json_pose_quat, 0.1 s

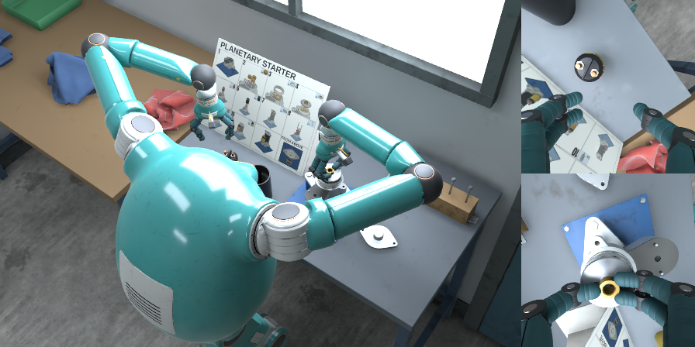R 391 -106 135, -1 1 -100, -96 26 1, 13, tips 0 -16 129, 12 15 130, -12 14 131. L 310 264 134, 1 0 -100, -71 70 0, 62, tips 0 40 146, 12 -39 147, -12 -39 147. Base. Camera -500 -706 1465, 45 44 -78, 63 -77 -8
{"right": {"position": [0.391, -0.106, 0.135], "rotation": [0.000, 0.607, -0.795, -0.005], "gripper": 0.013, "thumb": [0.000, -0.016, 0.129], "index": [0.012, 0.015, 0.130], "middle": [-0.012, 0.014, 0.131]}, "left": {"position": [0.310, 0.264, 0.134], "rotation": [0.004, -0.386, 0.922, 0.001], "gripper": 0.062, "thumb": [0.000, 0.040, 0.146], "index": [0.012, -0.039, 0.147], "middle": [-0.012, -0.039, 0.147]}, "base": [0.000, 0.000, 0.000]}

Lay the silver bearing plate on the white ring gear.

{"right": {"position": [0.391, -0.105, 0.135], "rotation": [0.001, 0.607, -0.795, -0.005], "gripper": 0.000, "thumb": [0.000, -0.011, 0.126], "index": [0.012, 0.010, 0.128], "middle": [-0.012, 0.009, 0.128]}, "left": {"gripper": 0.063, "middle": [-0.012, -0.040, 0.147]}}
